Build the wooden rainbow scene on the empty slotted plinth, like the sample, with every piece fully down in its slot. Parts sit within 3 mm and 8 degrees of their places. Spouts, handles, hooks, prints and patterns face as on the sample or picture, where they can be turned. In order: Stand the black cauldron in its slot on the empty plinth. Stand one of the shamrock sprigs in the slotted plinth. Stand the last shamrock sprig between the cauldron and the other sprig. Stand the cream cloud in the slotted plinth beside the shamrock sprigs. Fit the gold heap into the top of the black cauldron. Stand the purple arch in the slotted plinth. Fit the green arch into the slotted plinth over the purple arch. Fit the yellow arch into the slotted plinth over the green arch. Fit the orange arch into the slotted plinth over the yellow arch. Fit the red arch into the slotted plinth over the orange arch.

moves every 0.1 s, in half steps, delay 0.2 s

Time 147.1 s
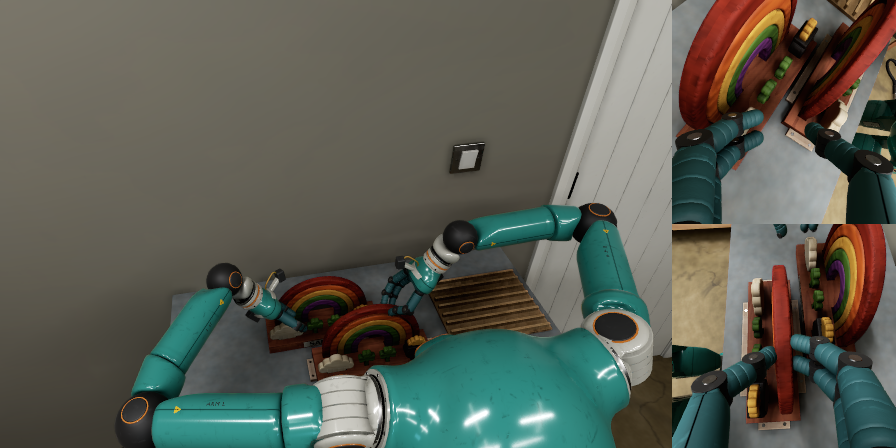C540 R531723434442580490481498598011t500486645i512514647m488513646e639676452 L474733431554581522564477427040t500529646i512472647m488472647e423695347

R500510500
hold
R500500500500500500500
hold
hold
hold
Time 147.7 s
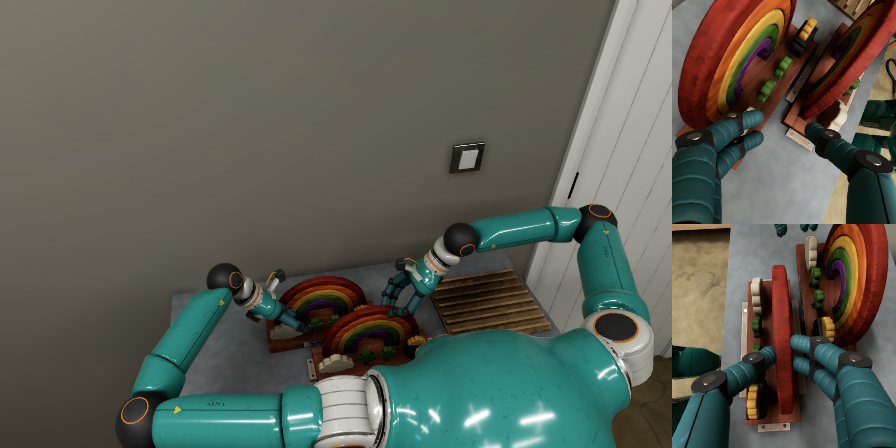C540 R531724434441580490481498598011t500486645i512514647m488513646e639677452 L474733431554581522564477427040t500529646i512472647m488472647e423695347

hold
hold
R500500500498500499500t500524488i500478490m500479490
Rt500510496i500491497m500492497
Rt500499500i500501500m500501500
Rt500498500i500502500m500502500
